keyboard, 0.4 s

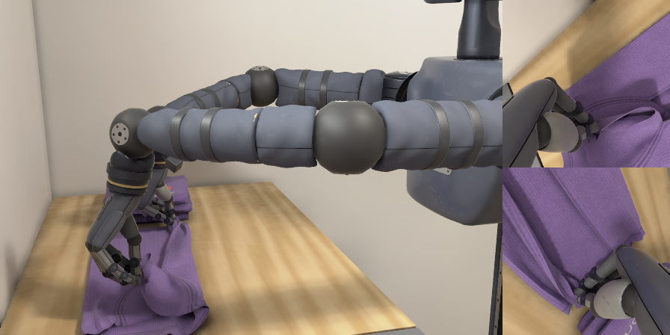R -183 393 1198, 42 78 47, -82 54 -17, 0, tips 13 45 124, 21 52 126, 3 52 125, -12 47 122, -27 49 109. L -187 363 839, 41 91 9, 89 -42 19, 0, tips 12 -48 122, 21 -47 124, 2 -52 126, -12 -46 122, -28 -49 109. Base. Camera 1226, 0 23 97, 100 2 0

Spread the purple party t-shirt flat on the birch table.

R> a3 f8 i1 l4 L> a9 f27 s2 l2
